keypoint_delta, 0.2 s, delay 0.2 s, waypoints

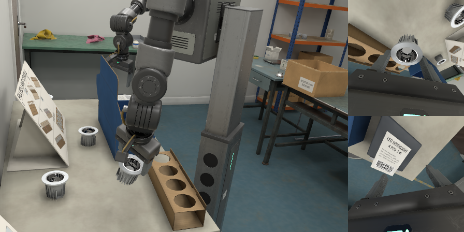R -220 484 1561, -8 98 17, -93 -14 33, 96. L -58 467 783, -10 89 44, -81 -34 48, 73. Base. Camera 633, 4 38 92, 99 -11 0

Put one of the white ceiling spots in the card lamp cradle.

R500500500504500499495499502 L591500491524532466532492487 B500500500
